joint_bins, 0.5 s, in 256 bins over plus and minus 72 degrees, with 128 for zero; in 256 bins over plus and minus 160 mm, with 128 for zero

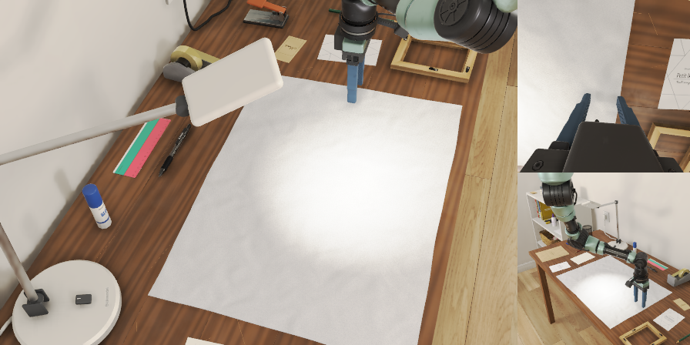R joints -12 36 111 88 -34 -76 -50, 226 -278 748, 0 0 -100, -70 -72 0, 44. Torso joints 719. Camera 738 526 1593, -22 -62 -75, -90 42 -8

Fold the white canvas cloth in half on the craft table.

128 128 128 127 128 129 129 140 128
